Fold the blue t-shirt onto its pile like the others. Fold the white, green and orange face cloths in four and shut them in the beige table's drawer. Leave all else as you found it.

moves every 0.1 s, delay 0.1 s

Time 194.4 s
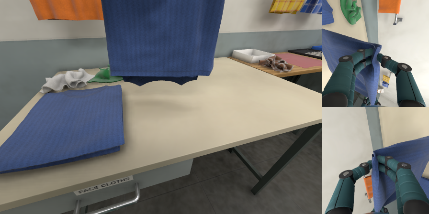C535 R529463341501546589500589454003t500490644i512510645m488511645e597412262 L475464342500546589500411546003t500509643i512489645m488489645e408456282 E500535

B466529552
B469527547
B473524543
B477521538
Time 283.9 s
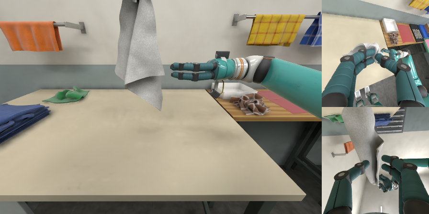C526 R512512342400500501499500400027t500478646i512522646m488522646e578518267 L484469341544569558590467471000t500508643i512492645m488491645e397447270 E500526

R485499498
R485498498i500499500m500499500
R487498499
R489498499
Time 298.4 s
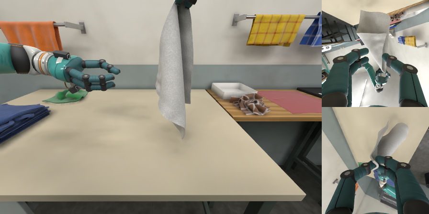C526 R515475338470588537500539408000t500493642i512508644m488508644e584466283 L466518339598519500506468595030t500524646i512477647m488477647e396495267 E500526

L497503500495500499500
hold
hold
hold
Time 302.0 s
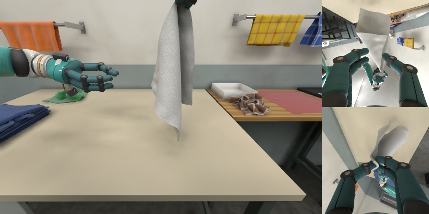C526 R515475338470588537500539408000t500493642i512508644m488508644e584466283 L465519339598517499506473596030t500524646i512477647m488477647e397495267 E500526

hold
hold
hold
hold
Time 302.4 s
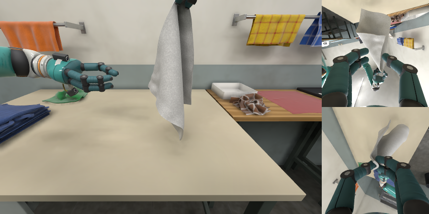C526 R515475338470588537500539408000t500493642i512508644m488508644e584466283 L465519339598517499506473596030t500524646i512477647m488477647e397495267 E500526

hold
hold
hold
hold
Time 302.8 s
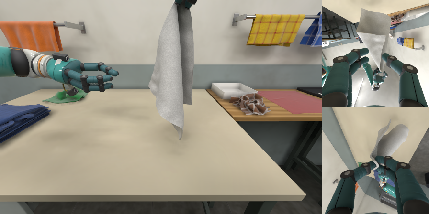C526 R515475338470588537500539408000t500493642i512508644m488508644e584466283 L465519339598517499506473596030t500524646i512477647m488477647e397495267 E500526

hold
hold
hold
hold
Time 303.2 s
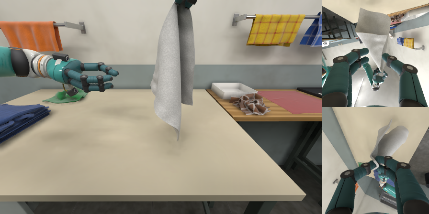C526 R515475338470588537500539408000t500493642i512508644m488508644e584466283 L465519339598517499506473596030t500524646i512477647m488477647e397495267 E500526

hold
hold
hold
hold
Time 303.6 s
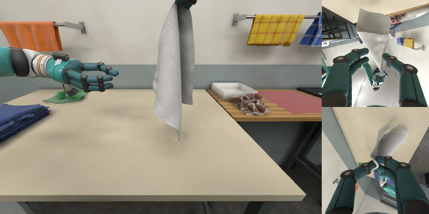C526 R515475338470588537500539408000t500493642i512508644m488508644e584466283 L465519339598517499506473596030t500524646i512477647m488477647e397495267 E500526

hold
hold
hold
hold
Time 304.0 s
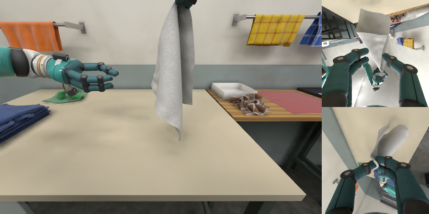C526 R515475338470588537500539408000t500493642i512508644m488508644e584466283 L465519339598517499506473596030t500524646i512477647m488477647e397495267 E500526

hold
hold
hold
hold
hold
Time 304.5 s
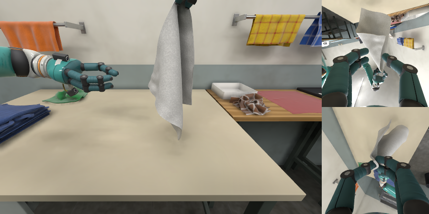C526 R515475338470588537500539408000t500493642i512508644m488508644e584466283 L465519339598517499506473596030t500524646i512477647m488477647e397495267 E500526

hold
hold
hold
hold
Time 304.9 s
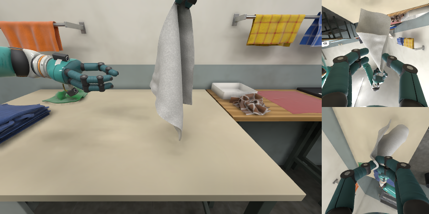C526 R515475338470588537500539408000t500493642i512508644m488508644e584466283 L465519339598517499506473596030t500524646i512477647m488477647e397495267 E500526

hold
hold
hold
hold
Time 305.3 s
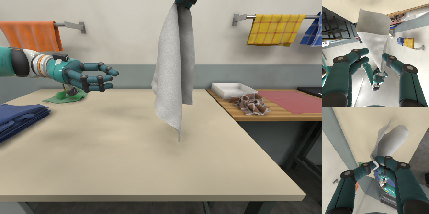C526 R515475338470588537500539408000t500493642i512508644m488508644e584466283 L465519339598517499506473596030t500524646i512477647m488477647e397495267 E500526

hold
hold
R500500499
R500500497500498500500 L500501498499501499500
R500499495500496500500 L501501495498502499500
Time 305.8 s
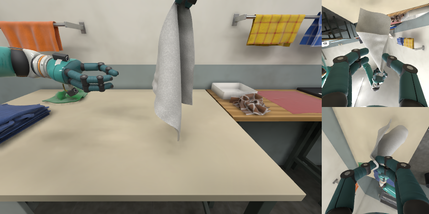C526 R515475338470588537500539408000t500493642i512508644m488508644e584466283 L465519339599517499506474596030t500524646i512477647m488477647e397495267 E500526

R499499492500493500500 L502502491498503499500
R499499490500491500500 L502502489498504499500
R500499489500490500500 L502503489497504499500
R500499489500490500500 L503503489496505499500
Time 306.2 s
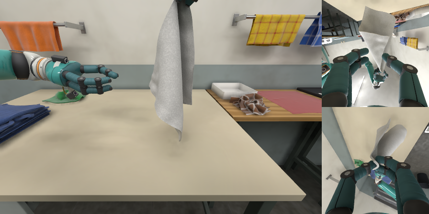C526 R514475334466588533510539408000t500494642i512508644m488508644e586466283 L466520335599515494510477597030t500524646i512477647m488477647e397496266 E500526

R499500489500490500500 L503504489496505499500
R499499489500490500500 L502503489497505499500
R499499489500490500500 L502503488497505499500
R499499489500490500500 L503502488497505499500
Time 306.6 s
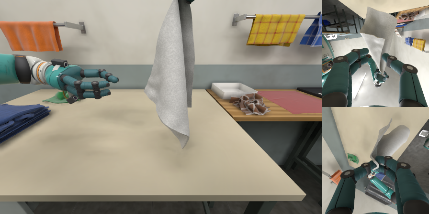C526 R514474329461588528524539411000t500494642i512508644m488508644e587468282 L467521329598513485517482597030t500524646i512477647m488477647e397498266 E500526

R500499489500490500500 L503503489497505499500
R500499490500490500500t500521488 L503503489497505499500
R499499490500490500500 L503503489497505499500
R499499489500490500500 L502503489497505499500
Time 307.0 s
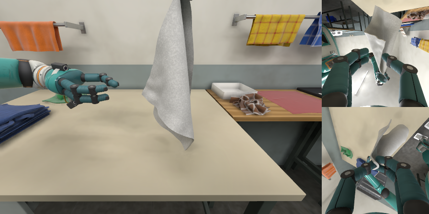C526 R514474324458588522538539416000t500494642i512508645m488508644e589469282 L468523324597511478524486596030t500524646i512477647m488477647e398499266 E500526

R499499489500490500500m500483492 L502503489497504499500
R499499489500490500500e505496499 L503503488497504499500
R499499489500490500500e508492497 L503503489497505499500
R500499489500490500500i500482491e505495498 L502503489497505499500
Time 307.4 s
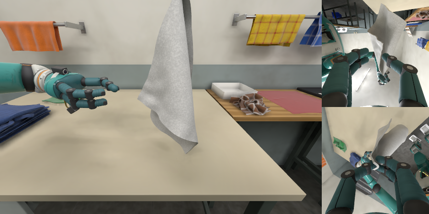C526 R513474319455588515550539423000t500494642i512509645m488508644e590468281 L470524319595508471530490595030t500524646i512477647m488477647e398500266 E500526

R499498489500490500500e502499499 L502502489497505499500
R499500489499490500500 L502504489496505499500
R499499489500490500500 L503502489497505499500
R499499489500490500500 L503503489497505499500
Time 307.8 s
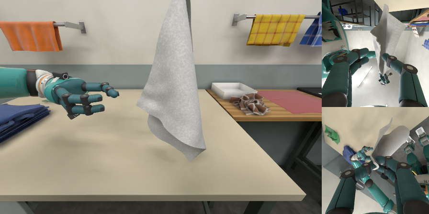C526 R513473314453588508561539431000t500495642i512509645m488508644e592467281 L470525314593505463537495593030t500524646i512477647m488477647e399501266 E500526

R499499489500490500500 L503503488497505499500
R499499490500490500500 L503503489497504499500
R499499492500492500500 L502502491497504499500
R499499493499494500500 L501502492498503499500
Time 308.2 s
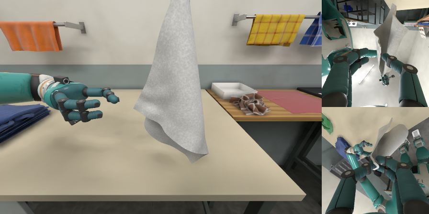C526 R512473309453588501571539441000t500495642i512509645m488508644e591468281 L472526309590502457543498590030t500524646i512477647m488477647e400503265 E500526

R500500495500495500500 L501502495499502500500
R500500497500497500500 L501501496499502500500
R500500498
R500499499500499500500
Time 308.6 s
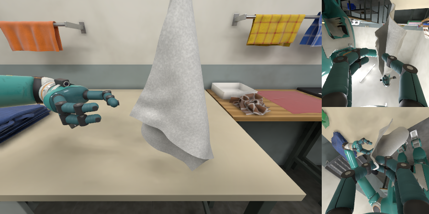C526 R512473307453588498574539445000t500495642i512509645m488508644e591469281 L472526306589500454546500589030t500524646i512477647m488477647e401504265 E500526

hold
hold
hold
hold
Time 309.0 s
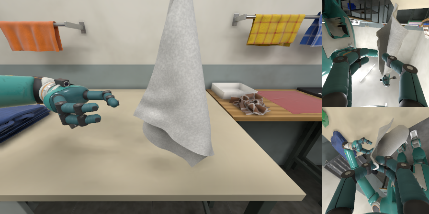C526 R512472307453588498575539446000t500495642i512509645m488508645e591468281 L472526306589500454546500589030t500524646i512477647m488477647e401504265 E500526

hold
hold
hold
hold
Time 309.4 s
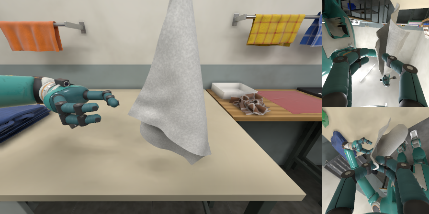C526 R512472307453588498575539446000t500495642i512509645m488508645e591468281 L472526306589500454546500589030t500524646i512477647m488477647e401504265 E500526

hold
hold
hold
hold
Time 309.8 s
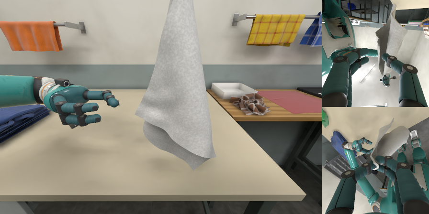C526 R512472307453588498575539446000t500495642i512509645m488508645e591468281 L472526306589500454546500589030t500524646i512477647m488477647e401504265 E500526

hold
hold
hold
hold
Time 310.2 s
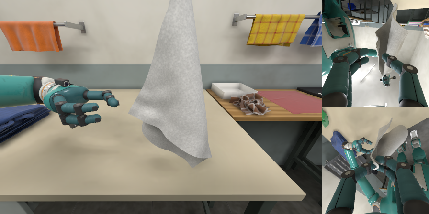C526 R512472307453588498575539446000t500495642i512509645m488508645e591468281 L472526306589500454546500589030t500524646i512477647m488477647e401504265 E500526

hold
hold
hold
hold
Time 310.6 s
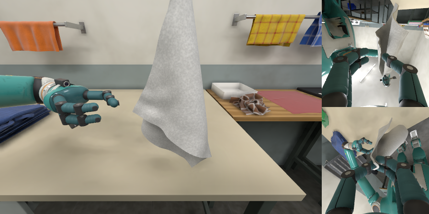C526 R512472307453588498575539446000t500495642i512509645m488508645e591468281 L472526306589500454546500589030t500524646i512477647m488477647e401504265 E500526

hold
hold
hold
hold
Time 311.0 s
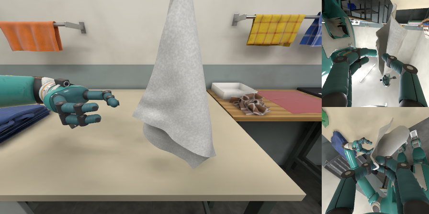C526 R512472307453588498575539446000t500495642i512509645m488508645e591468281 L472526306589500454546500589030t500524646i512477647m488477647e401504265 E500526

hold
hold
hold
hold
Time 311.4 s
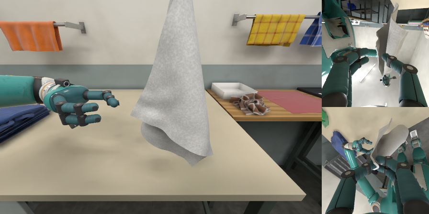C526 R512472307453588498575539446000t500495642i512509645m488508645e591468281 L472526306589500454546500589030t500524646i512477647m488477647e401504265 E500526

hold
hold
hold
hold
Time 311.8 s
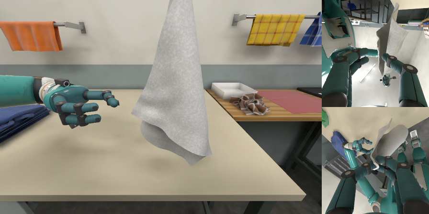C526 R512472307453588498575539446000t500495642i512509645m488508645e591468281 L472526306589500454546500589030t500524646i512477647m488477647e401504265 E500526

hold
hold
hold
hold
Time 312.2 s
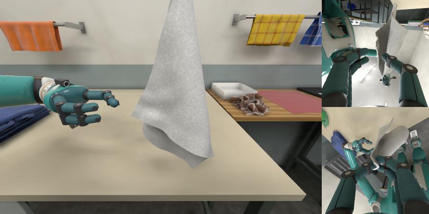C526 R512472307453588498575539446000t500495642i512509645m488508645e591468281 L472526306589500454546500589030t500524646i512477647m488477647e401504265 E500526

hold
hold
hold
hold
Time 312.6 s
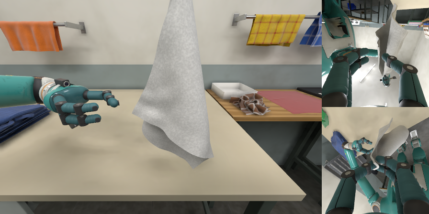C526 R512472307453588498575539446000t500495642i512509645m488508645e591468281 L472526306589500454546500589030t500524646i512477647m488477647e401504265 E500526

hold
hold
hold
hold
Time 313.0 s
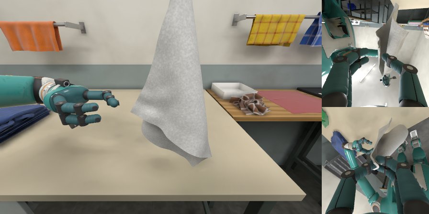C526 R512472307453588498575539446000t500495642i512509645m488508645e591468281 L472526306589500454546500589030t500524646i512477647m488477647e401504265 E500526

hold
hold
hold
hold
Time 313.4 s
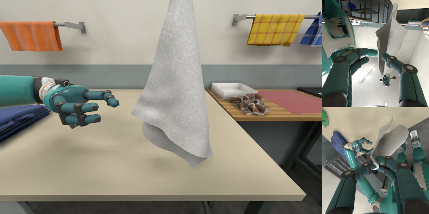C526 R512472307453588498575539446000t500495642i512509645m488508645e591468281 L472526306589500454546500589030t500524646i512477647m488477647e401504265 E500526

hold
hold
L504500499500498500500
L508499497500497500500
L512498495500495500500e489499493
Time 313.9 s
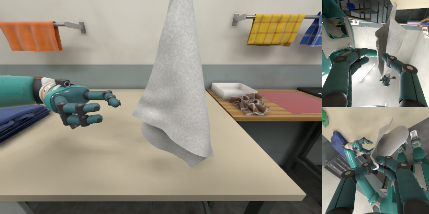C526 R512472307453588498575539446000t500495642i512509645m488508645e591468281 L473526306590500456544500590030t500524646i512477647m488477647e400504265 E500526

R500500500 L515497494500494500500
L516497493499493500500
L517498493499493500500i500501500
L517499493500495500500m500501500
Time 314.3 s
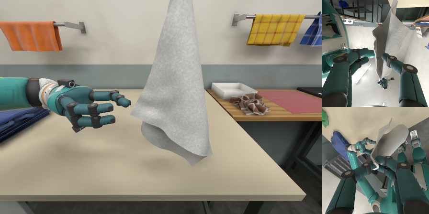C526 R512472307453588498575539446000t500495642i512509645m488508645e591468281 L480525304593500464536500593030t500524646i512477647m488477647e395504261 E500526

L517500493t500499500
L518500494
L518500494
L514500495t500499500i500501500m500501500
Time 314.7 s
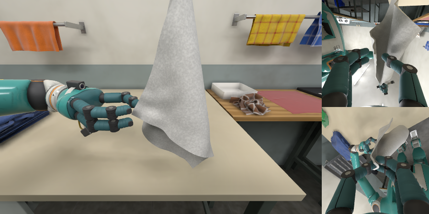C526 R512472307453588498575539446000t500495642i512509645m488508645e591468281 L488525301594500467533500594028t500523646i512478647m488478647e395506259 E500526

L511500495
L508500497
L506500498
hold
